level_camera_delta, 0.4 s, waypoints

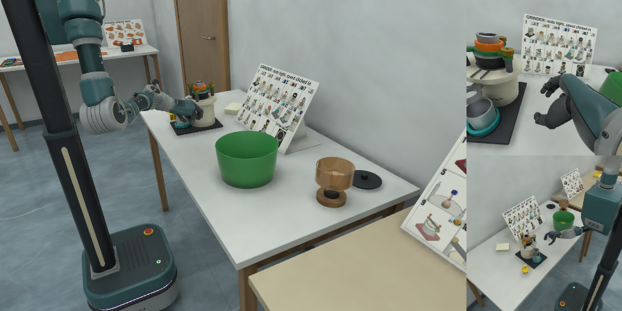R -200 488 1241, 12 85 51, 97 -21 12, 45, tips 15 18 124, 24 78 125, 6 78 125, -10 41 65, -21 39 59. Base. Camera 1333, -2 48 88, 100 4 0

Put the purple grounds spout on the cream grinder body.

R580501444464457489505t500496500i500502500m500502500r500499501l500500501 B499500500
